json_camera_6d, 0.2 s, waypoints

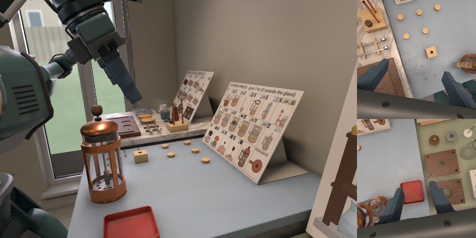R -82 -45 394, 44 83 34, 33 20 -92, 46. L -234 -157 925, 46 88 12, -22 25 -94, 98. Base. Camera 367, -6 -97 -24
{"right": {"position": [-0.082, -0.045, 0.394], "rotation": [0.833, -0.522, 0.184, 0.331, 0.202, -0.922], "gripper": 0.046}, "left": {"position": [-0.234, -0.157, 0.925], "rotation": [0.860, -0.404, -0.311, -0.224, 0.249, -0.942], "gripper": 0.098}, "base": [0.000, 0.000, 0.000]}

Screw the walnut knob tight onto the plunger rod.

{"right": {"position": [-0.075, -0.035, 0.388], "rotation": [0.837, -0.527, 0.146, 0.298, 0.215, -0.930], "gripper": 0.046}, "left": {"position": [-0.234, -0.157, 0.925], "rotation": [0.860, -0.404, -0.311, -0.224, 0.249, -0.942], "gripper": 0.098}, "base": [0.000, 0.000, 0.000]}
